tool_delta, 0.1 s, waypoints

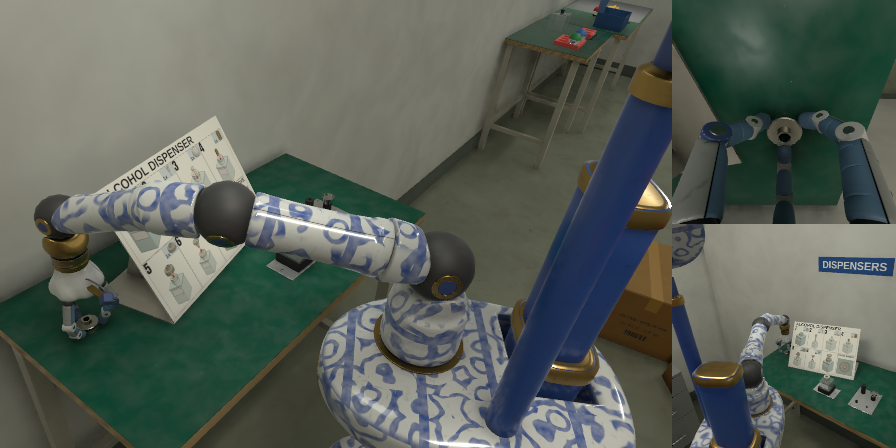R -413 776 703, 0 100 0, -90 0 -44, 38, tips 0 -26 147, 24 14 147, -24 14 147. Base. Camera 792, 6 57 82, 99 -10 0

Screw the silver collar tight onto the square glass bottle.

R500499501500500500482t500515493i482490491m519489491 B501501501
